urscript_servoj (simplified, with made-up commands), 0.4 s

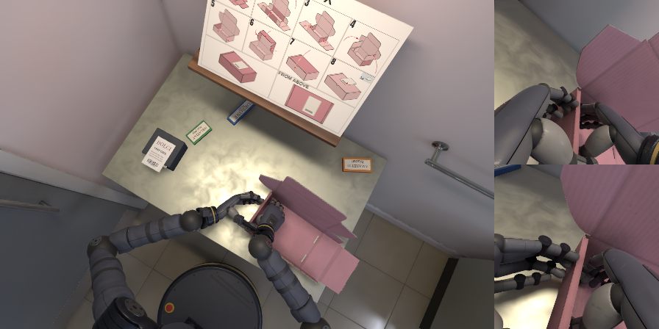R joints 56 4 -71 90 22 -83 81, 542 120 31, 0 25 -97, 100 -4 -1, 55, tips 7 13 123, 15 84 125, 3 82 125, -13 83 122, -28 85 109. L joints 4 47 -24 118 41 -23 97, 518 138 87, 30 -94 -18, -92 -33 21, 78, tips 15 -2 124, 22 -95 125, 5 -96 124, -13 -92 122, -27 -94 108. Torso joints 636. Base. Camera 434 114 1231, 17 13 -98, 63 -78 0
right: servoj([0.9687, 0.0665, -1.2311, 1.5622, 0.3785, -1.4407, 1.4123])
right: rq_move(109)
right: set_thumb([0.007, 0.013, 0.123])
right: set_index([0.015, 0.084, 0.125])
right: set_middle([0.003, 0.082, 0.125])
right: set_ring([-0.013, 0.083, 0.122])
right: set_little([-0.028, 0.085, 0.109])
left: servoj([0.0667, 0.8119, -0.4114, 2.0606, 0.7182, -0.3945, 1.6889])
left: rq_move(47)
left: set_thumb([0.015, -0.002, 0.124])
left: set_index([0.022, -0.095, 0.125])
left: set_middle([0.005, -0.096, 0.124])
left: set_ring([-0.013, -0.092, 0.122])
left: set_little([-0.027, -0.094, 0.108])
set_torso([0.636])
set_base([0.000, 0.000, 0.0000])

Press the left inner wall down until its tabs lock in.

right: servoj([0.9609, 0.0681, -1.2296, 1.5626, 0.3931, -1.4097, 1.3998])
right: rq_move(108)
right: set_thumb([0.026, 0.010, 0.125])
right: set_index([0.023, 0.079, 0.126])
right: set_middle([0.004, 0.082, 0.125])
left: servoj([0.1055, 0.8430, -0.5106, 1.9967, 0.8040, -0.3039, 1.6312])
left: rq_move(91)
left: set_index([0.021, -0.086, 0.126])
left: set_middle([0.003, -0.084, 0.126])
set_base([0.000, 0.000, 0.0004])
